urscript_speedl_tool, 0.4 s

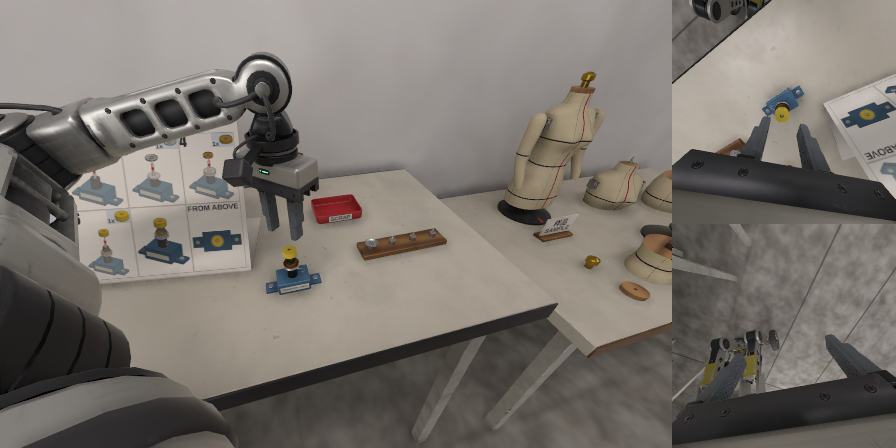R 445 246 -101, 0 100 0, 79 0 -61, 110. L -84 259 351, 0 100 0, -86 0 50, 38. Base. Head 38 36. Camera 394, 0 58 81, 100 0 0

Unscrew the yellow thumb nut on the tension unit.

speedl(in_tool([0.000, 0.000, 0.000, 0.00, 0.00, 0.00]), a=5) # right
rq_move(0) # right
speedl(in_tool([0.001, 0.006, 0.012, 0.00, 0.00, 0.00]), a=5) # left
rq_move(167) # left
set_base([0.000, 0.000, 0.000])
set_head([0.00, 0.00])
